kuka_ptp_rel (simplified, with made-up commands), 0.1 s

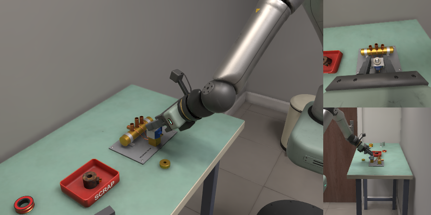R joints -52 35 15 103 -83 53 -56, 446 460 79, 78 0 -62, 0 -100 0, 35. Torso joints 449. Camera 38 1046 560, 47 -71 -52, -83 -55 0

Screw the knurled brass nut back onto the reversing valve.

PTP_REL {A1 -0.13, A2 -0.33, A3 0.14, A4 0.16, A5 0.30, A6 0.22, A7 -0.15}
